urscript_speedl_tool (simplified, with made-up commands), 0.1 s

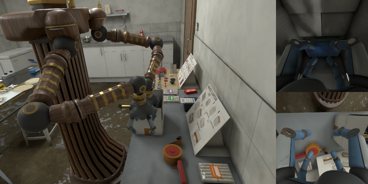R -13 583 790, 4 97 26, 81 -18 56, 104, tips 0 -62 179, 62 0 179, 0 62 179, -62 0 179. L 44 711 1138, 7 93 37, -82 26 -51, 66, tips 0 48 175, 38 0 173, 0 -37 172, -37 0 173. Base. Camera 1544, -3 43 90, 100 7 0

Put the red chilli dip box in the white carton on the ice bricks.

right: speedl(in_tool([0.000, 0.000, 0.000, 0.00, 0.00, 0.00]), a=5)
right: rq_move(119)
right: set_thumb([0.000, 0.000, 0.000])
right: set_index([0.000, 0.000, 0.000])
right: set_middle([0.000, 0.000, 0.000])
right: set_ring([0.000, 0.000, 0.000])
left: speedl(in_tool([0.005, 0.005, -0.125, 0.00, 0.00, 0.00]), a=5)
left: rq_move(98)
left: set_thumb([0.000, 0.045, 0.006])
left: set_index([0.071, 0.001, 0.008])
left: set_middle([0.000, -0.070, 0.009])
left: set_ring([-0.071, 0.000, 0.009])
set_base([0.000, 0.000, 0.00])
